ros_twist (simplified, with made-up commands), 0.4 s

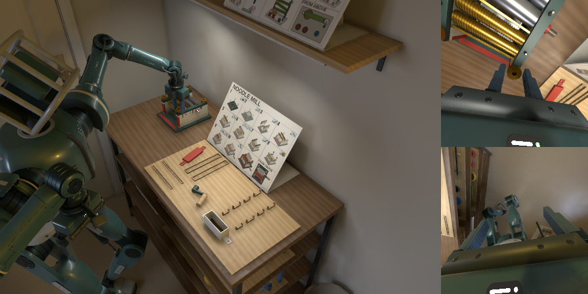R 281 -266 1114, -1 0 -100, -26 -97 0, 110. L 289 595 917, 0 0 -100, 88 -48 0, 35. Base. Camera 684 -722 1854, -11 75 -65, 99 14 0

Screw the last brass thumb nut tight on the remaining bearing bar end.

right_twist: {linear: {x: 0.000, y: 0.000, z: 0.000}, angular: {x: 0.00, y: 0.00, z: 0.00}}
right_gripper: {position: 0.110}
left_twist: {linear: {x: -0.001, y: 0.001, z: 0.000}, angular: {x: 0.00, y: 0.00, z: 2.07}}
left_gripper: {position: 0.035}
cmd_vel: {linear: {x: 0.000, y: 0.000}, angular: {z: 0.000}}
